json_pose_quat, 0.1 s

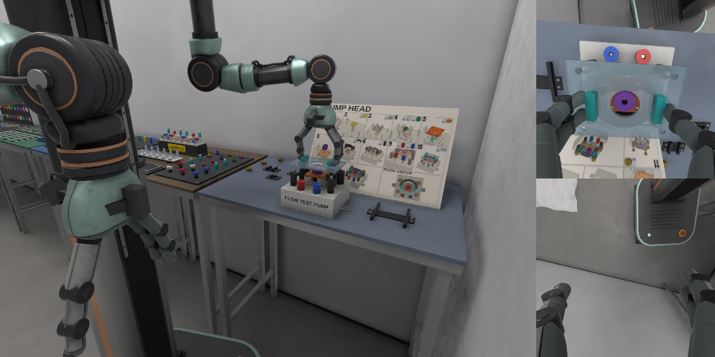R 183 -290 137, 0 0 -100, 0 100 0, 126, tips 0 -75 146, 12 74 147, -12 74 147. L 365 278 144, -1 0 -100, -96 29 1, 87, tips 0 52 146, 12 -52 147, -12 -52 147. Base. Camera 412 -512 374, -22 91 -35, 97 23 -2
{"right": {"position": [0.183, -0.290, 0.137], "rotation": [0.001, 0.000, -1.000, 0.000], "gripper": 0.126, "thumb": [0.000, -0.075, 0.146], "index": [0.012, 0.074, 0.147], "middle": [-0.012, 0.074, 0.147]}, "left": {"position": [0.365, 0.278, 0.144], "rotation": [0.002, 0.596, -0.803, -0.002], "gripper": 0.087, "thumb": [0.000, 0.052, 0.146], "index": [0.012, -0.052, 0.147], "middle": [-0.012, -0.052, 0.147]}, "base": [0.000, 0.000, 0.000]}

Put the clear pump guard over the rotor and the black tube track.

{"right": {"position": [0.182, -0.290, 0.137]}, "left": {"position": [0.365, 0.277, 0.138], "rotation": [0.000, 0.597, -0.803, 0.000], "gripper": 0.072, "thumb": [0.000, 0.037, 0.145], "index": [0.012, -0.040, 0.148], "middle": [-0.012, -0.041, 0.147]}}
